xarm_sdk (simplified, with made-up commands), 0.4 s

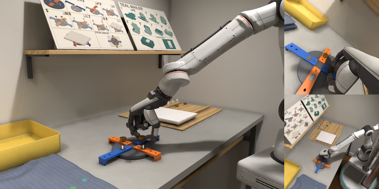R 437 420 27, 0 0 -100, 97 23 -1, 13, tips 24 41 155, 26 89 156, 9 63 98, -14 59 88, -31 58 79. Base. Camera -263 913 358, 81 -56 -18, -57 -82 0
arm.set_servo_cartesian([437.3, 420.4, 26.9, -179.7, 0.1, 103.2])
arm.set_gripper_position(83)
arm.move_thumb(23.7, 41.4, 154.5)
arm.move_index(26.2, 89.1, 155.6)
arm.move_middle(9.1, 62.9, 98.2)
arm.move_ring(-14.3, 59.1, 88.4)
arm.move_little(-31.0, 57.7, 79.0)
base.move(0.0, 0.0, 0.0)

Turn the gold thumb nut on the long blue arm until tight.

arm.set_servo_cartesian([437.3, 420.5, 27.0, -179.7, 0.2, 103.2])
arm.set_gripper_position(24)
arm.move_thumb(8.7, 48.1, 154.3)
arm.move_index(40.4, 82.0, 155.5)
arm.move_middle(9.1, 62.9, 97.5)
arm.move_ring(-14.4, 59.1, 88.2)
arm.move_little(-30.5, 57.8, 78.9)
base.move(0.0, 0.1, 0.0)
